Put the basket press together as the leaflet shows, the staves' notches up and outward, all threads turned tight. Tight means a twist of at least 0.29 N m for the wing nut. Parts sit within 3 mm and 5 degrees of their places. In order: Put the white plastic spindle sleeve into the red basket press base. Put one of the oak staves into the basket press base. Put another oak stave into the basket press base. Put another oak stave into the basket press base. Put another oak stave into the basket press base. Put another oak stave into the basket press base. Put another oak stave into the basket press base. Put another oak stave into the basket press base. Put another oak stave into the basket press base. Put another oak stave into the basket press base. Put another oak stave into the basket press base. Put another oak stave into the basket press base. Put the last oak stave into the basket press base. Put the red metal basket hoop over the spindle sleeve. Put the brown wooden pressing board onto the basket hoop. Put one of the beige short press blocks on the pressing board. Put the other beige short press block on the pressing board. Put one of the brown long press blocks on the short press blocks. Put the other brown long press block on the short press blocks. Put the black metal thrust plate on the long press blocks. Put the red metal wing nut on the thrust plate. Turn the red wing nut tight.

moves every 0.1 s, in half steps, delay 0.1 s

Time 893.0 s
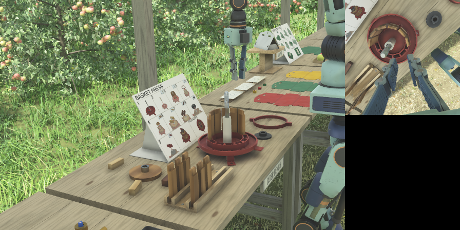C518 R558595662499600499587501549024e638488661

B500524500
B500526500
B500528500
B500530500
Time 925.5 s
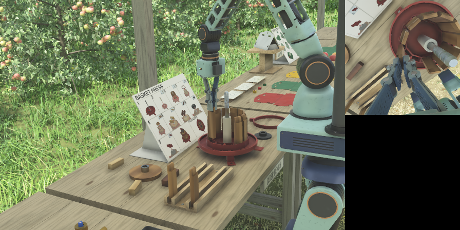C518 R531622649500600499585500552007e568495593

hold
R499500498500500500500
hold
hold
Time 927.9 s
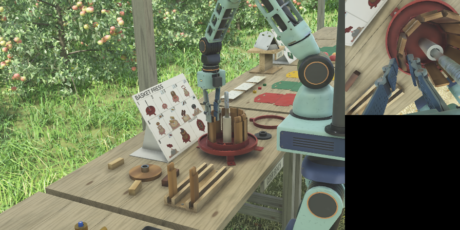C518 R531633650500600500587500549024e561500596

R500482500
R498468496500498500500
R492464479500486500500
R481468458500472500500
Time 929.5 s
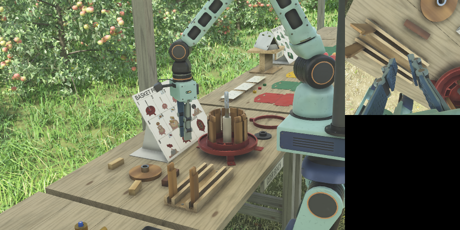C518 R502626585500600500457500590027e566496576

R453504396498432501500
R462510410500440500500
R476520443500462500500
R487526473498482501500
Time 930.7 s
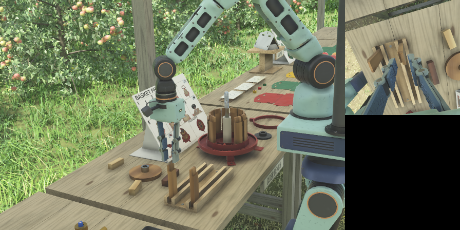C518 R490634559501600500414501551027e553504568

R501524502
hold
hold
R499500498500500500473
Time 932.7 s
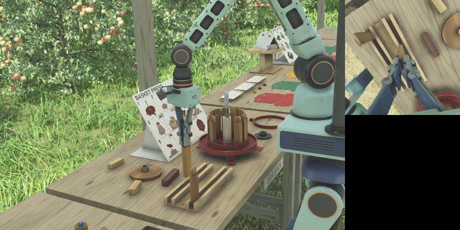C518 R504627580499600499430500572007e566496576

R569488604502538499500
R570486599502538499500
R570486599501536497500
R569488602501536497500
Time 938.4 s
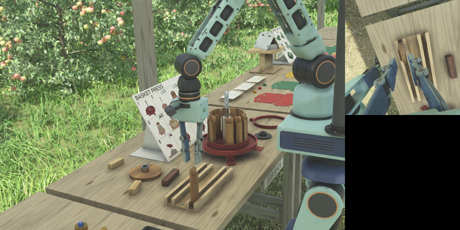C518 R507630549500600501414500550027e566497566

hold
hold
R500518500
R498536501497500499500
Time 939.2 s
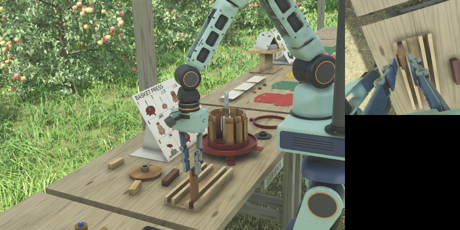C518 R507640550501600499414501550027e560500565

hold
R498498501500500500473
hold
R500500500
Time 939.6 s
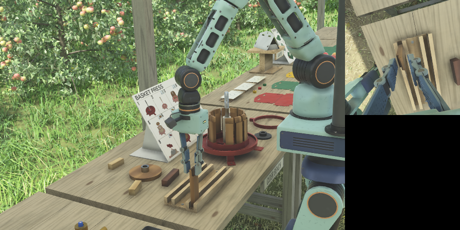C518 R507640550500600499414501550022e559501565

hold
hold
hold
hold
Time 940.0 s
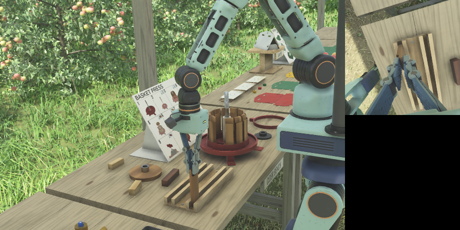C518 R507640550500600499414501550007e559501565

hold
R500482500
R501464502500502500500
R505454515500508500500
R511456535500516500500
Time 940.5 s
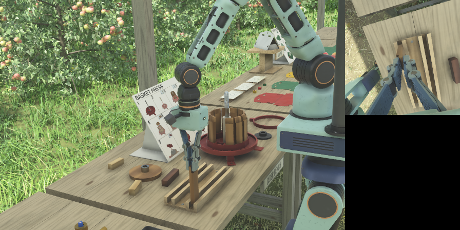C518 R507636550500600499414501551007e562499566

R521468570500532500500
R532480600500548500500
R536486614499556498500
R538486617501556497500
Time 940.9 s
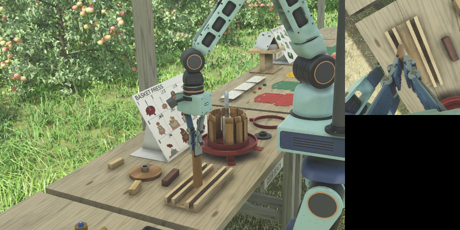C518 R511629564499600499428500570007e571493572

R536488618502556499500
R536488618502556499500
R538488617501556497500
R538486617501556497500
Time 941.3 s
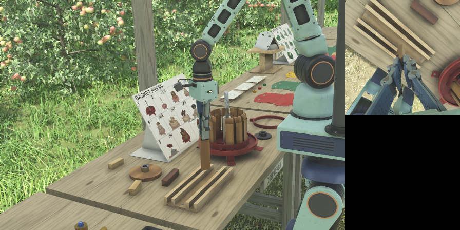C518 R520626590499600499465501594007e578490580

R536486618504556498500e511498517
R536486618504556498500e504500516
R535488616502554499500e497502521
R535488616502554499500
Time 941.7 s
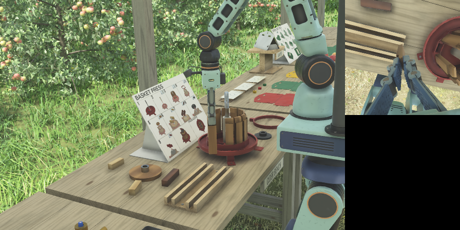C518 R528623616500600499508501600007e581489585

R535492610502552499500
R530498597502546499500
R520512562502530499500
R508522530502514499500
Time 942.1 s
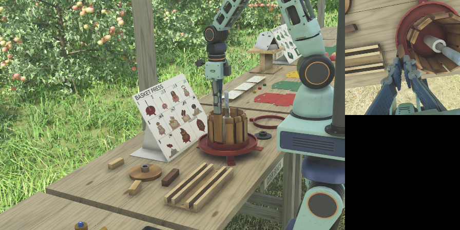C518 R536621640500600499545501589007e578491591

R502516508
R500506500
hold
hold
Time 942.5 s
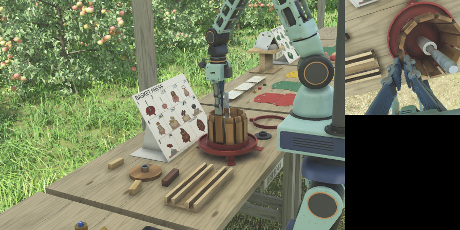C518 R537624644500600500551500586007e575492593

hold
hold
R500506500502502499500
R498512501
R498516501
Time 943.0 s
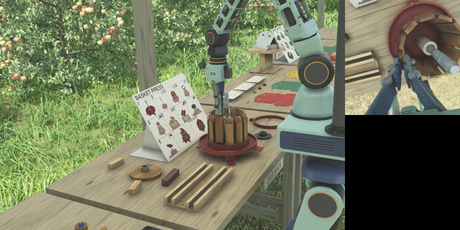C518 R537625644500600500551500586007e574493593

R501516502501500502500
R502520499
R500524500
R498524501
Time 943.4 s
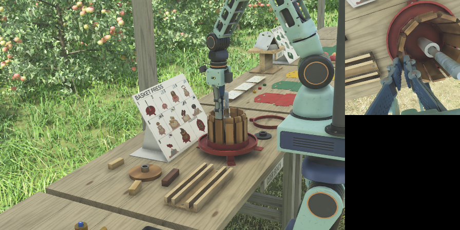C518 R537629643500600501551500586007e572494594

R498518501
R500510500
R500502500500500500500
R500502500
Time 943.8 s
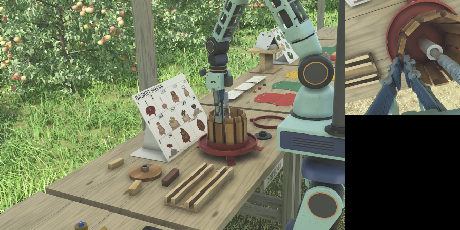C518 R537632644500600501551500586007e569495596

hold
R500502500500500500517
hold
hold
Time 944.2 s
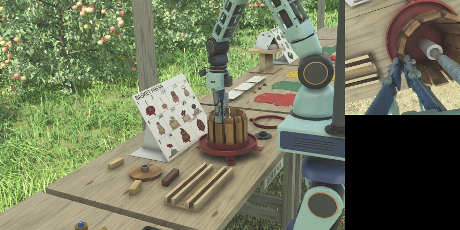C518 R537632644500600500551500586011e569495596

hold
hold
hold
R500482500
R504460498500502500500
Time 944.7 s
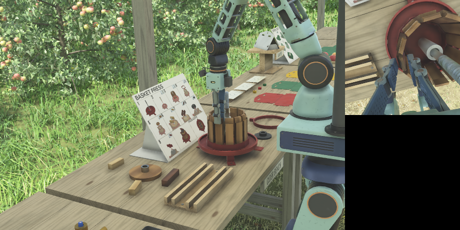C518 R537633644500600500551500586024e569495596

R523442493501508502500
R547436488501516502503
R581458482501528502500
R609484486500538504505
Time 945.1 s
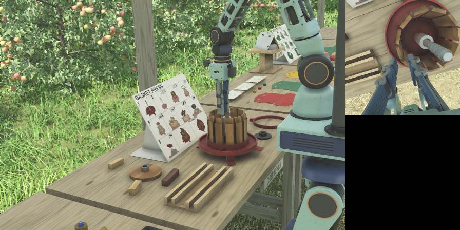C518 R542621642499600501557500582024e581490591

R616504514501546506500
R613512547500550504500
R595516578499546503500
R582518598500544504504
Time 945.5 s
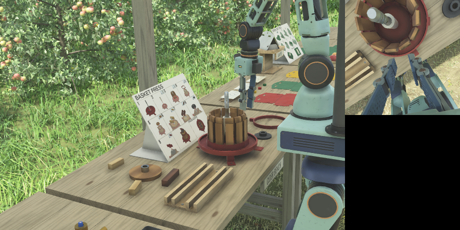C518 R566620645495600503580503560029e598486589

R576520608500544504500
R577520609502542504500
R575520606502540504500e453536586
R576518608500542504504
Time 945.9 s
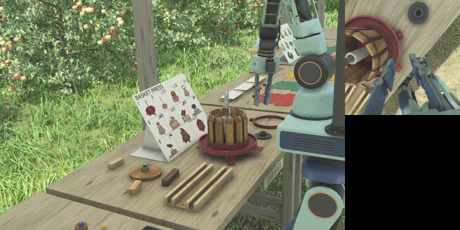C518 R584624667492600504595507530033e587491603

R575518606500542504500
R574518604501542506500
R574518604499542507500
R574520604499540507504
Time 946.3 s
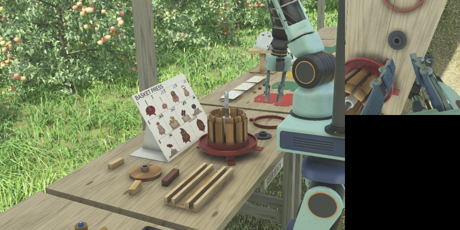C518 R601628690489599506599511498037e582501625

R570528601499540507500
R569538598501540506500e526576588
R563558591501536506500
R553578579500532504500
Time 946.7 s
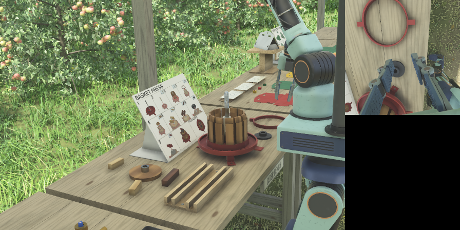C518 R617635712485599507593516468041e587516646

R540596558500524504500
R525600537502514504503
R512582519503508501500
R502554508
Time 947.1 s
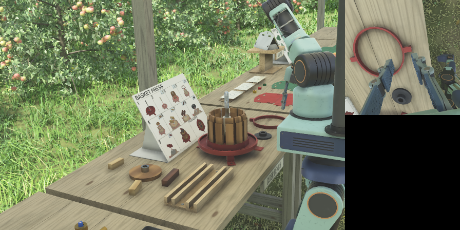C518 R627654725483598509585519451042e596535660

R498526501
hold
hold
hold
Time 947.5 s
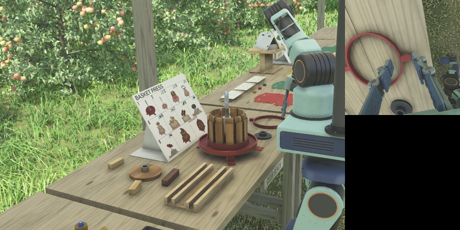C518 R627662726483598510584519450044e597540663

R498500501
hold
hold
hold
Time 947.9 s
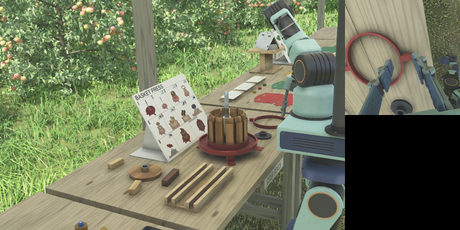C518 R627662726484598510585519450044e597539663

R492488497501488497500
R481480494505472493500e476480487
R462482490511448486500
R445490485513424478500
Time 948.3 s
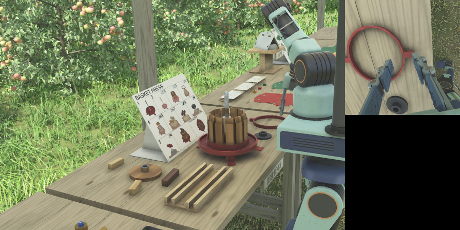C518 R624659725486598511592517465044e594537661

R437496482512412474500
R435496481509408473500
R437498480506408472500
R435498481504408471500
